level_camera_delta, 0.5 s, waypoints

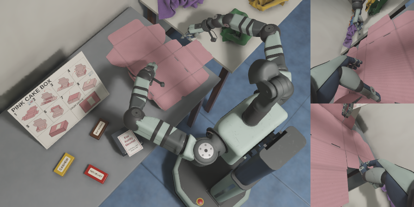R 226 1543 1026, -17 99 1, -98 -17 11, 0, tips 28 65 79, 23 90 104, 4 34 54, -8 32 49. L 18 1513 773, 1 100 1, -25 2 -97, 81, tips 13 11 103, 18 -89 104, 3 -89 105, -10 -90 102. Base. Camera 1585, 2 93 38, 100 -2 0

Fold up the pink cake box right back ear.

R504537508501501501500t500500500i500503498m500500500r500500500 L499558499500500500500t500500501i501500500m500500499r500500500 B500500500
